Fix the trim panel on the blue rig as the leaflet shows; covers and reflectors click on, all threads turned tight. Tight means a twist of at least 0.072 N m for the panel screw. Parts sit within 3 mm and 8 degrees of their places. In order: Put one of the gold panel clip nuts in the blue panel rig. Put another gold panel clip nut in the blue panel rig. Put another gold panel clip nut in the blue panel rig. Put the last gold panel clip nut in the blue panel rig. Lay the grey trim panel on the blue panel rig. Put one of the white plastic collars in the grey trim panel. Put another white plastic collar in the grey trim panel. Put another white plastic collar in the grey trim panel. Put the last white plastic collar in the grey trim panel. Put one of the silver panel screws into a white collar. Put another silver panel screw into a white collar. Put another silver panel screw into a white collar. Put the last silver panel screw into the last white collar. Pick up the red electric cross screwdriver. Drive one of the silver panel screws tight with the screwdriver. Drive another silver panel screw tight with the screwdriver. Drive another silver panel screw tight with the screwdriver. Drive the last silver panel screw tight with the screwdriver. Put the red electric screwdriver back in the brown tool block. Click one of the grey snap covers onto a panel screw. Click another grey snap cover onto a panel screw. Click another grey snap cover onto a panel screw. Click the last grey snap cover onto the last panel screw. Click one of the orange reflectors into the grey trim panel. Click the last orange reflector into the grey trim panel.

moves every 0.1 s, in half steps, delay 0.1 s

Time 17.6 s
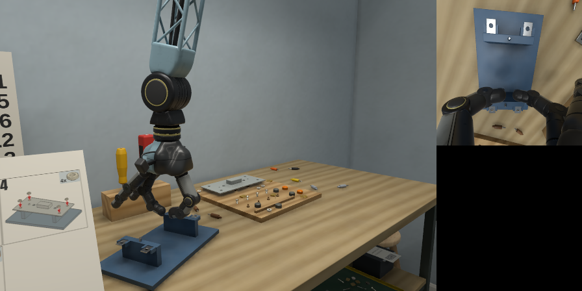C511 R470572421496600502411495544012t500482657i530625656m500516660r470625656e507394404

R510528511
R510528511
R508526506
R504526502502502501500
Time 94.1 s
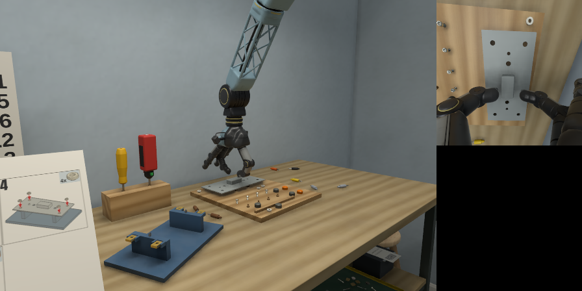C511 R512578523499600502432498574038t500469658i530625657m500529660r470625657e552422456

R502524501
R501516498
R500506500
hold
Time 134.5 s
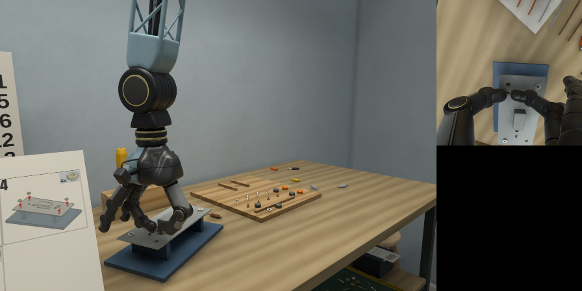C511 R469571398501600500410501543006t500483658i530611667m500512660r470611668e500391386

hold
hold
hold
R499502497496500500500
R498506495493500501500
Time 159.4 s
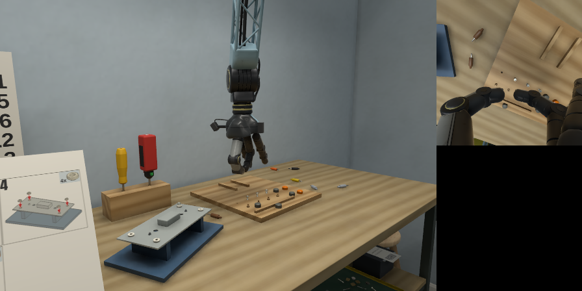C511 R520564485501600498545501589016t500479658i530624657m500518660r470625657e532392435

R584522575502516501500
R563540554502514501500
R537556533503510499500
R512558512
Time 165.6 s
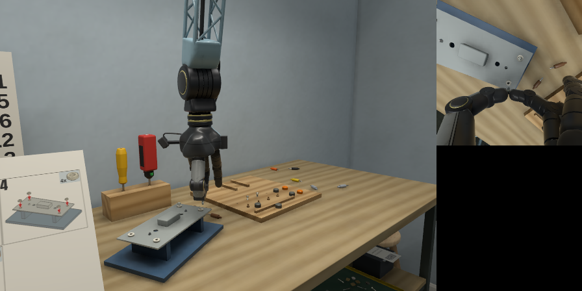C511 R489567437500600499509501600001t500485658i530611668m500510660r470610668e511388407

R490504502495500502500
R492506503495500502500
R496508500495500502500
R498508499
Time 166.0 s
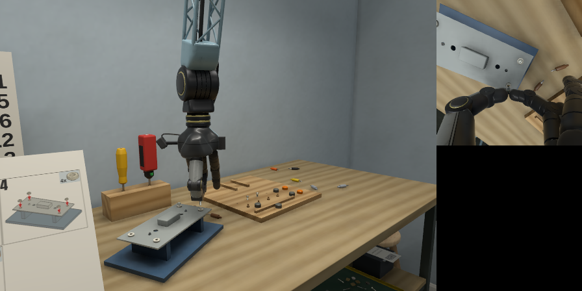C511 R488568437500600496509504599001t500485658i530611668m500510660r470610668e512390409

hold
R502504501
hold
R502504501t500503498m500497499
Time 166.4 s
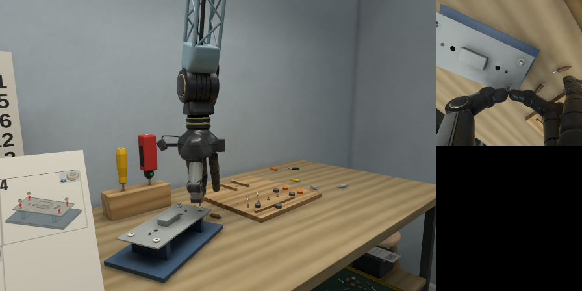C511 R487569437499600495509505599001t500485658i530611668m500510660r470610668e512391411

R502504501
R503504499
R503502499
R503502499
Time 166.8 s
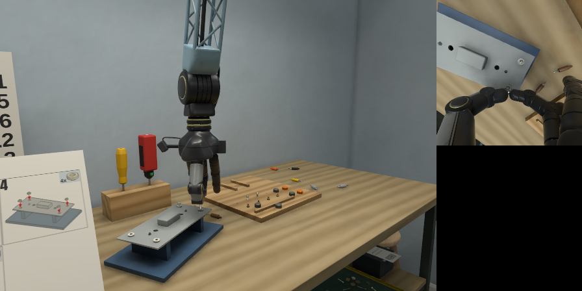C511 R488570437499600495509505599001t500486658i530611668m500510661r470610668e512392412

R500504500
R500506500
R498508499
R501508498
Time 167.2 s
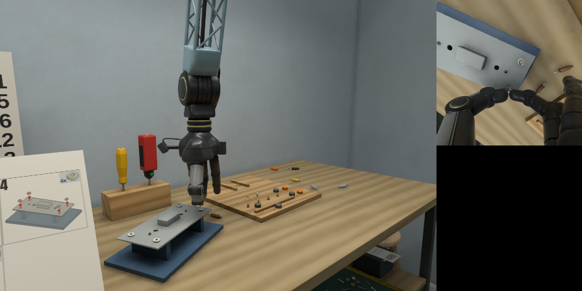C511 R488571437499600495509505599001t500486658i530611668m500510661r470610668e512392412

R501508498
R500508500
R500506500
hold
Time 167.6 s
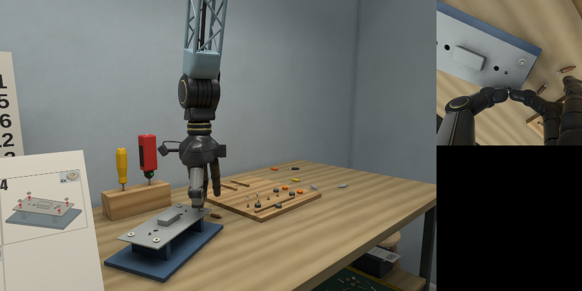C511 R488573437499600495509505599001t500486658i530611668m500510661r470610668e512394412

hold
Rt500501499m500498499
Rt500500499m500499500
Rt500499500m500501500
Rt500499500
Rt500499500m500502500
Rt500498500i500501499m500503500r500501499
Rt500495500i500507495m500506500r500508495
Rt500495500i500510492m500507500r500510493
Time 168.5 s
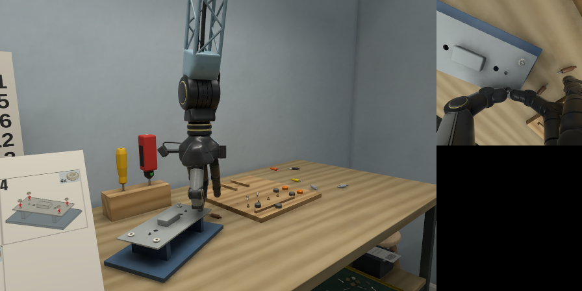C511 R488573437499600495509505599005t500484658i530611668m500512661r470610668e512394412

Rt500497500i500510492r500510493
Ri500507494r500507494
Ri500505496
Rr500502498
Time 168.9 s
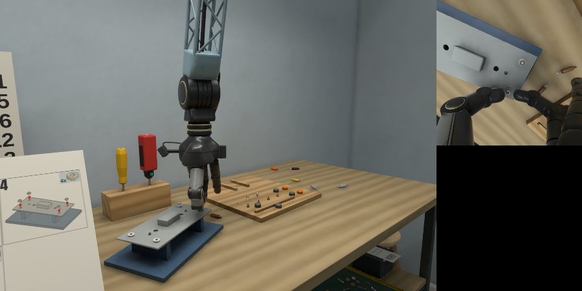C511 R488573437499600495509505599015t500480658i530621659m500518661r470622659e512394412

R500488500m500500499r500502498
R500466500
R509448513500502500500
R524444534501504498500
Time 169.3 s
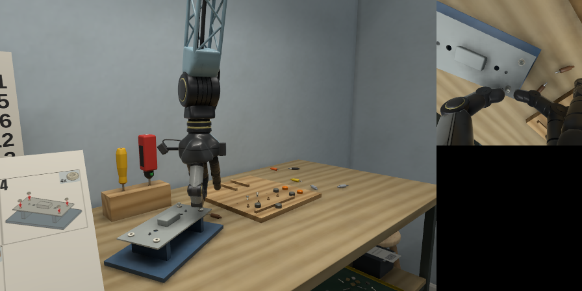C511 R488570437499600495509505599016t500479658i530625657m500518660r470624657e512391412

R542460565501508498500
R556484587501514498500
R569502602501518498500
R570510604503520499500
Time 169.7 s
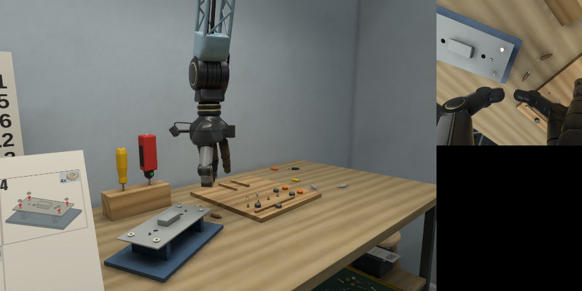C511 R495562449500600496515504599016t500479658i530625657m500518660r470624657e518385416

R571510603503522499500
R568510603503524499500
R567512601503522499500
R563522595504520500500e529534545
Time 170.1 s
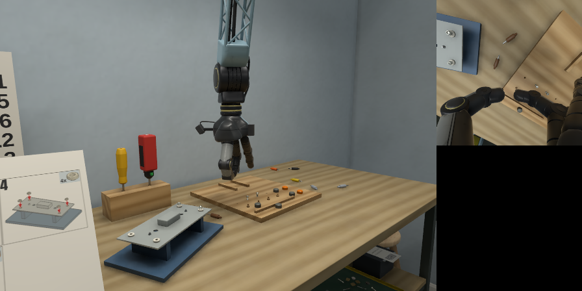C511 R510564470500600497531503595016t500479658i530625657m500518660r470625657e527389429

R552536576504516500500e519546538
R532554549503512499500e509558531
R516560523e504558524
R505552507e499548515
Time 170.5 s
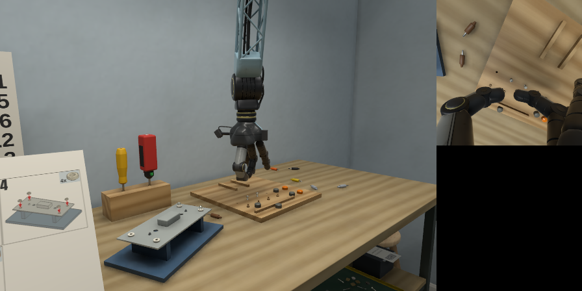C511 R521571486500600498542501591016t500480658i530625657m500518660r470625657e532398437

R500534500e499526506
Re499510502
hold
hold
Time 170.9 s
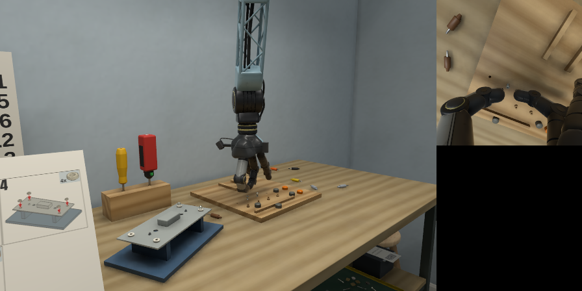C511 R521579487501600499543501590016t500480658i530625657m500518660r470625657e532405439

hold
R500500500
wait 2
R500508500
R498516499
R499520497
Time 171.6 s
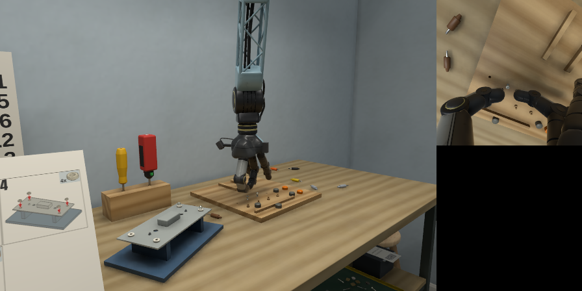C511 R521579487500600499543501591016t500480658i530625657m500518660r470625657e532406439

R499520497
R501518498
R500512500
hold
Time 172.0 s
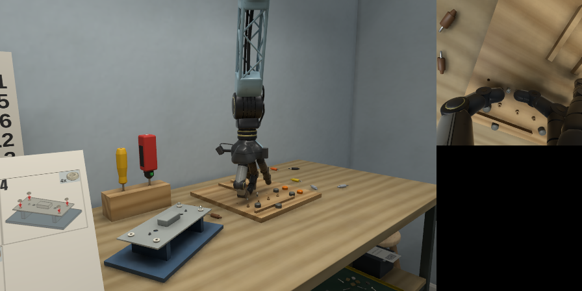C511 R521584487501600499543501590016t500480658i530625657m500518660r470625657e531409440

R500500500
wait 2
Rt500502500m500499500
Rt500505500m500495500
hold
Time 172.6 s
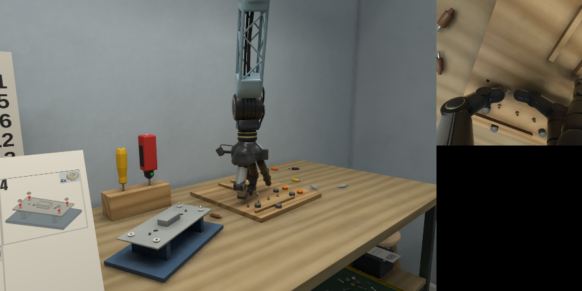C511 R521584487500600499543501590015t500480658i530625657m500518660r470625657e532410440

Rt500504500m500495500
Rt500504500m500495500
Rm500495500
Rt500504500m500495500
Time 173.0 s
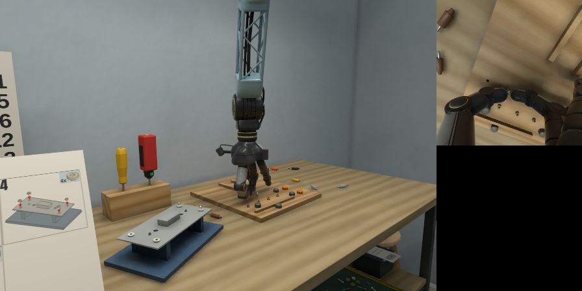C511 R521584487500600499543501591004t500485658i530625657m500512660r470625657e532410440

Rt500500499m500499500
Rt500501498i500497503m500497498r500497503
Ri500493506r500495504
Rt500503499m500497498r500494505
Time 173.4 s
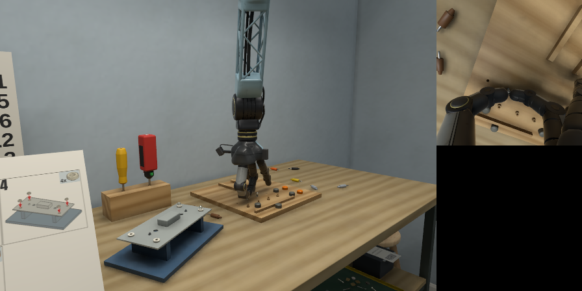C511 R521584487500600499543501591002t500486658i530624657m500510660r470624657e532410440

R500496500t500503499r500493505
R500492500i500495504r500495504
R500488500i500495504r500495504
R500480500
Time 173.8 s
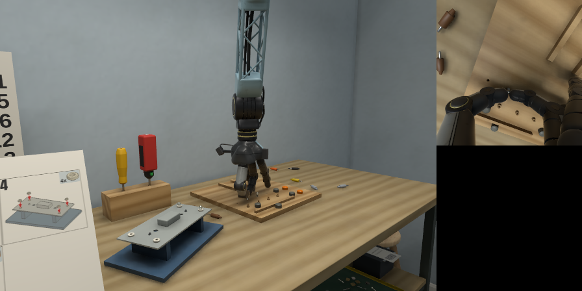C511 R521584487500600499543501591002t500486658i530617663m500510660r470616663e532409440

R500462500i500498501r500495503
R499444497
R488424483500494500500
R474416466499488497500i500498501r500500501
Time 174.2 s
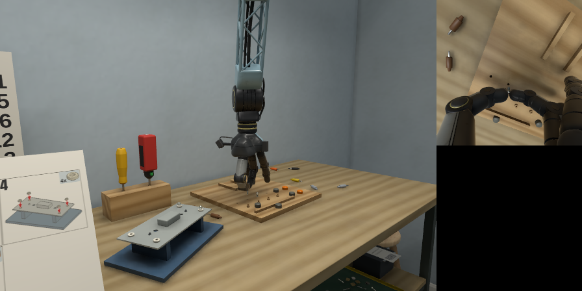C511 R521576487500600499543501591002t500486658i530613666m500510660r470611667e532402438

R450436438499484497500
R431466414498482499500
R420490399500478500500
R420498399500476500500
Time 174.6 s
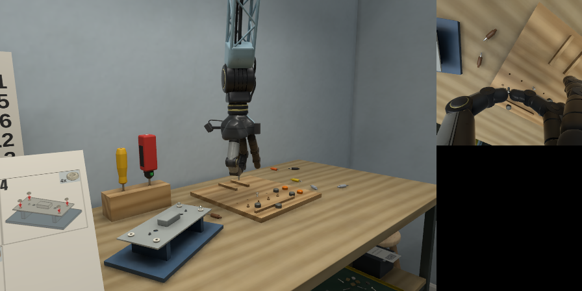C511 R512563475501600499533500594002t500486658i530611667m500510660r470611668e527390428

R419502397498474499500
R420500398498474499500
R420500399500472500500
R422500398500472500500
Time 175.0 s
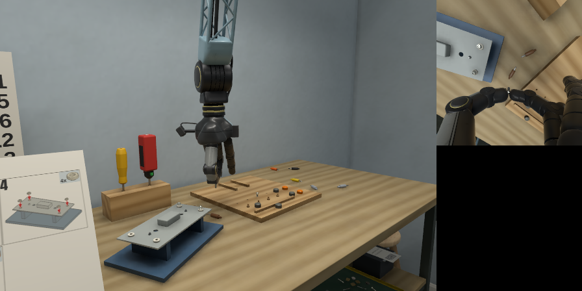C511 R495563454501600499515501599002t500486658i530611667m500510660r470611668e516387415

R420500398500474500500
R419500399500474500500
R420500399500474500500
R421500400500476500500
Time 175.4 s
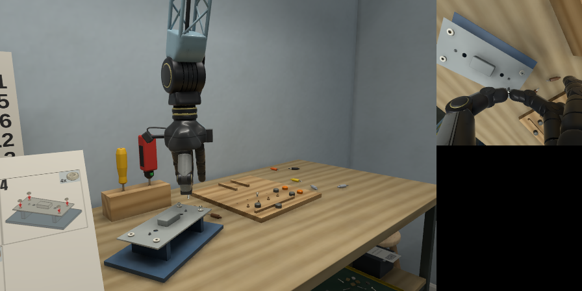C511 R478563434501600500496500600002t500486658i530611667m500510660r470611668e506387398

R424500404500480500500
R430502409499482502500
R440504422499486502500
R452508439500490500500
